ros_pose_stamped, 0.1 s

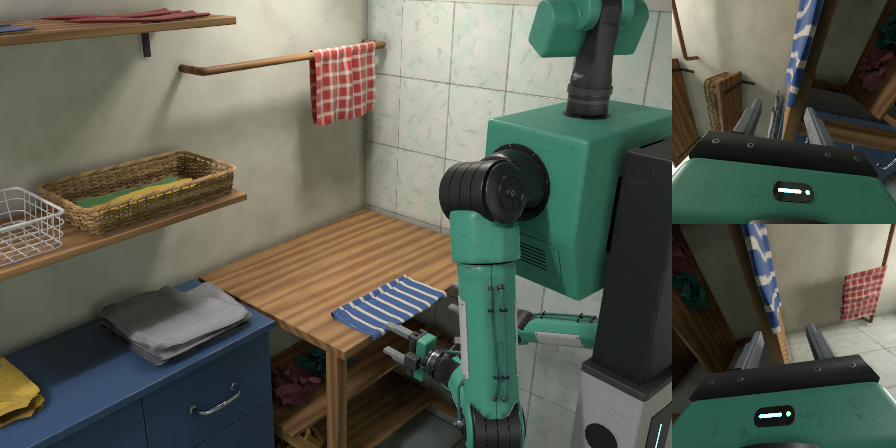R 477 -186 14, 99 14 7, -6 -2 100, 63. L 434 101 11, 99 15 6, 6 0 -100, 63. Base. Camera -576 1069 894, 73 -57 -38, -62 -78 0
right_pose: {position: {x: 0.4771, y: -0.1861, z: 0.0138}, orientation: {x: 0.450, y: 0.514, z: 0.554, w: 0.476}}
right_gripper: {position: 0.0628}
left_pose: {position: {x: 0.4343, y: 0.1013, z: 0.0106}, orientation: {x: -0.521, y: 0.446, z: -0.477, w: 0.550}}
left_gripper: {position: 0.0629}
base: {forward: 0.0000, left: 0.0000, turn_left: 0.000}

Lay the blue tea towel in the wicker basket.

right_pose: {position: {x: 0.4819, y: -0.1849, z: 0.0000}, orientation: {x: 0.430, y: 0.488, z: 0.577, w: 0.494}}
left_pose: {position: {x: 0.4391, y: 0.1015, z: -0.0032}, orientation: {x: -0.495, y: 0.426, z: -0.494, w: 0.574}}
